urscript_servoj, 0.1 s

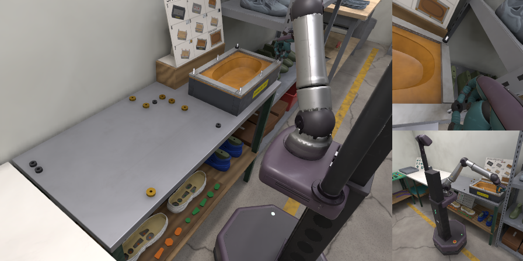R joints 43 41 -37 78 62 52 -71, 379 -526 955, 0 0 -100, 87 -50 0, 8, tips 18 30 106, 18 62 108, 7 45 64, -10 41 58, -21 41 52. Torso joints 601. Base. Camera 0 777 1509, 42 -65 -64, -81 -59 7
servoj([0.7521, 0.7077, -0.6505, 1.3539, 1.0856, 0.9004, -1.2420])
rq_move(234)
set_thumb([0.018, 0.030, 0.106])
set_index([0.018, 0.062, 0.108])
set_middle([0.007, 0.045, 0.064])
set_ring([-0.010, 0.041, 0.058])
set_little([-0.021, 0.041, 0.052])
set_torso([0.601])
set_base([0.000, 0.000, 0.0000])

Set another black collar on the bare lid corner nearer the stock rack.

servoj([0.7552, 0.7133, -0.6431, 1.3615, 1.0936, 0.8898, -1.2539])
rq_move(243)
set_thumb([0.019, 0.031, 0.105])
set_index([0.019, 0.057, 0.105])
set_ring([-0.010, 0.042, 0.057])
set_little([-0.021, 0.041, 0.053])
set_base([0.000, 0.000, -0.0005])
